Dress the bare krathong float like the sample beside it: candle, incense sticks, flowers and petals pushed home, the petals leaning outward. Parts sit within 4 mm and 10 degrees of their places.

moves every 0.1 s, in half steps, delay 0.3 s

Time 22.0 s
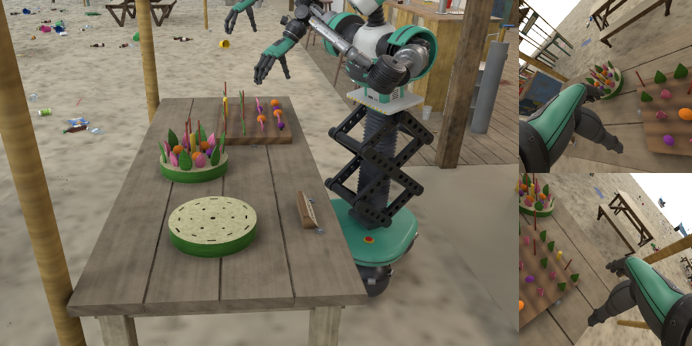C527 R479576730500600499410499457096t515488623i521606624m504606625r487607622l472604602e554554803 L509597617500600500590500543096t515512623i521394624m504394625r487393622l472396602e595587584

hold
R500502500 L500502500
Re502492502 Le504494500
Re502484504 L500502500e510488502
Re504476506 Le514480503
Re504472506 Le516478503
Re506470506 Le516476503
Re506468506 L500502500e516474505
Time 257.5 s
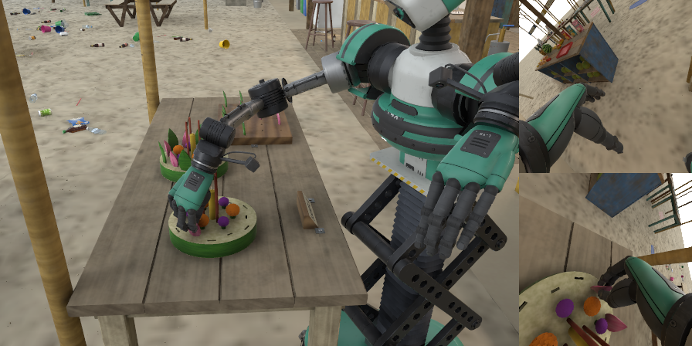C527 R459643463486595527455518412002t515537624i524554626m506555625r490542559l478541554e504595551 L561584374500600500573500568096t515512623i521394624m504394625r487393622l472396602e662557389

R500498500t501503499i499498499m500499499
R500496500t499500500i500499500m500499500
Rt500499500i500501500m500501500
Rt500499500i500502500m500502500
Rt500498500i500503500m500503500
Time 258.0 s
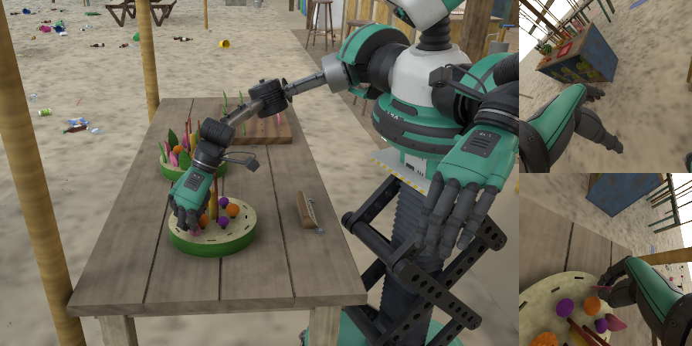C527 R459643463486595526455518412002t515537624i524554625m506555625r490542559l478541554e504595551 L561584374500600500573500568096t515512623i521394624m504394625r487393622l472396602e662557389

Rt500497500i500503500m500503500
Rt500494500i500507500m500507500r500500502l500500502
R500498500t500496500r500499505
R500484498m500504500l501498503
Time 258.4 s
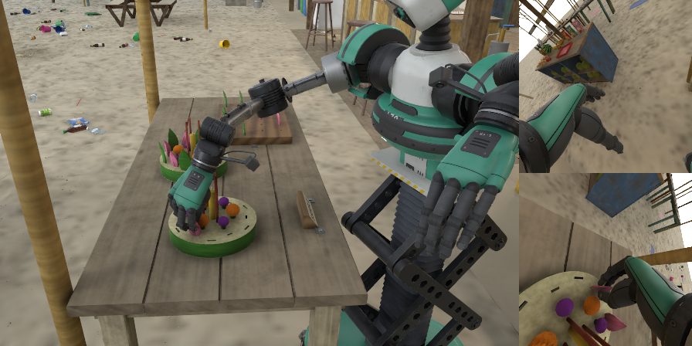C527 R459643463486595526455518412006t515535624i524556626m506557625r490542559l478541554e504595551 L561583374500600500573500568096t515512623i521394624m504394625r487393622l472396602e662557389

R498464494500502500500r500499504l501498503
R494438492500504500500r500500502l501499503
R492416492500506500500r500500502l500500502
R494400502500508500500e486456493
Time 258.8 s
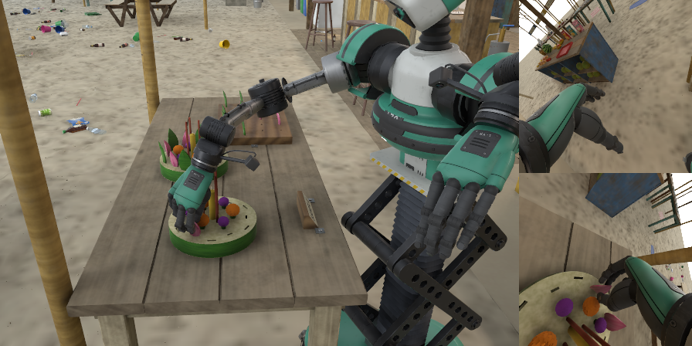C527 R459642463486595526455518412018t514531624i524563626m506563625r490541563l478541556e504594551 L561584374500600500573500568096t515512623i521394624m504394625r487393622l472396602e662557389

R497398518500506500500l500500501
R502404544500508500500
R508420568500512500500
R511440584502518500500t500498500i500501500m500501500
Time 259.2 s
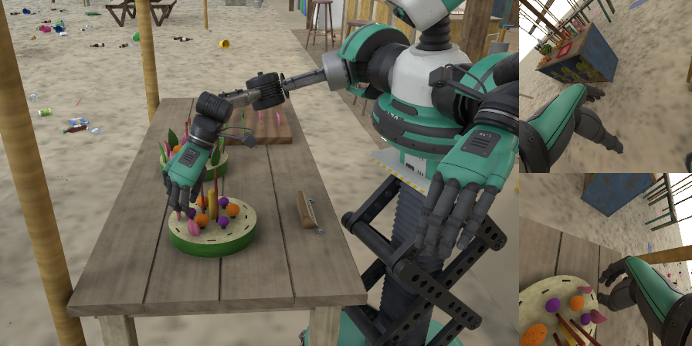C527 R457626462487595527452517414018t515530624i524563626m506563625r490540566l478540559e502588548 L561584374500600500573500568096t515512623i521394624m504394625r487393622l472396602e662557389

R515462595502520500500
R515478591502518500500i500501500m500501500
R513490579500514500500
R508498552500510498500
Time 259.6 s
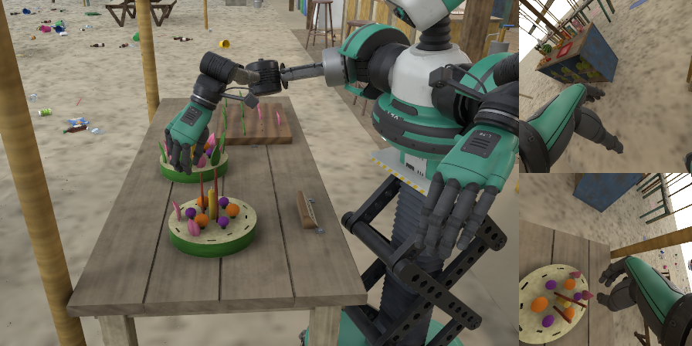C527 R459608474489595528444517419019t514530624i524564626m506564625r490540566l478539559e501582558 L561584374500600500573500568096t515512623i521394624m504394625r487393622l472396602e662557389

R503500522
hold
R500500498502500500500
hold
